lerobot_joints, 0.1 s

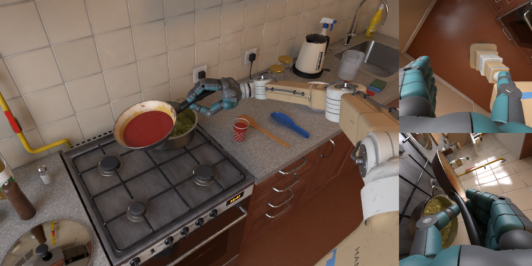R joints -12 72 53 -3 54 94, 473 -743 282, 96 23 -15, 23 -34 91, 11, tips 0 -26 179, 43 11 183, 14 11 183, -14 11 183, -43 11 183. L joints 24 124 131 -48 86 -50, 284 335 494, 0 0 -100, 0 -100 0, 156, tips 0 97 180, 43 -93 183, 14 -93 183, -14 -93 183, -43 -93 183. Torso joints 664. Camera 295 138 913, 13 -73 -67, -98 -18 0
{"right_j1.pos": -12.1, "right_j2.pos": 71.7, "right_j3.pos": 53.4, "right_j4.pos": -3.4, "right_j5.pos": 53.6, "right_j6.pos": 93.6, "right_grip.pos": 7, "right_thumb_x.pos": 0.0, "right_thumb_y.pos": -26.5, "right_thumb_z.pos": 178.8, "right_index_x.pos": 42.7, "right_index_y.pos": 10.7, "right_index_z.pos": 183.0, "right_middle_x.pos": 14.2, "right_middle_y.pos": 10.8, "right_middle_z.pos": 183.0, "right_ring_x.pos": -14.2, "right_ring_y.pos": 10.7, "right_ring_z.pos": 182.9, "right_little_x.pos": -42.7, "right_little_y.pos": 10.7, "right_little_z.pos": 182.9, "left_j1.pos": 24.4, "left_j2.pos": 124.4, "left_j3.pos": 131.4, "left_j4.pos": -48.2, "left_j5.pos": 86.4, "left_j6.pos": -49.9, "left_grip.pos": 100, "left_thumb_x.pos": 0.0, "left_thumb_y.pos": 96.6, "left_thumb_z.pos": 180.2, "left_index_x.pos": 42.7, "left_index_y.pos": -93.4, "left_index_z.pos": 183.4, "left_middle_x.pos": 14.2, "left_middle_y.pos": -93.4, "left_middle_z.pos": 183.4, "left_ring_x.pos": -14.2, "left_ring_y.pos": -93.4, "left_ring_z.pos": 183.4, "left_little_x.pos": -42.7, "left_little_y.pos": -93.4, "left_little_z.pos": 183.4, "t1.pos": 664.2}

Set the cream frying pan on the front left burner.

{"right_j1.pos": -13.2, "right_j2.pos": 65.4, "right_j3.pos": 57.8, "right_j4.pos": 2.3, "right_j5.pos": 52.1, "right_j6.pos": 86.8, "right_grip.pos": 0, "right_thumb_x.pos": 0.0, "right_thumb_y.pos": -0.6, "right_thumb_z.pos": 168.4, "right_index_x.pos": 42.7, "right_index_y.pos": 0.2, "right_index_z.pos": 178.4, "right_middle_x.pos": 14.2, "right_middle_y.pos": 0.0, "right_middle_z.pos": 178.2, "right_ring_x.pos": -14.2, "right_ring_y.pos": 0.2, "right_ring_z.pos": 178.4, "right_little_x.pos": -42.7, "right_little_y.pos": 0.1, "right_little_z.pos": 178.3, "left_j1.pos": 24.9, "left_j2.pos": 123.8, "left_j3.pos": 131.5, "left_j4.pos": -48.4, "left_j5.pos": 86.9, "left_j6.pos": -49.5, "left_grip.pos": 100, "left_thumb_x.pos": 0.0, "left_thumb_y.pos": 96.6, "left_thumb_z.pos": 180.2, "left_index_x.pos": 42.7, "left_index_y.pos": -93.4, "left_index_z.pos": 183.4, "left_middle_x.pos": 14.2, "left_middle_y.pos": -93.4, "left_middle_z.pos": 183.4, "left_ring_x.pos": -14.2, "left_ring_y.pos": -93.4, "left_ring_z.pos": 183.4, "left_little_x.pos": -42.7, "left_little_y.pos": -93.4, "left_little_z.pos": 183.4, "t1.pos": 664.4}
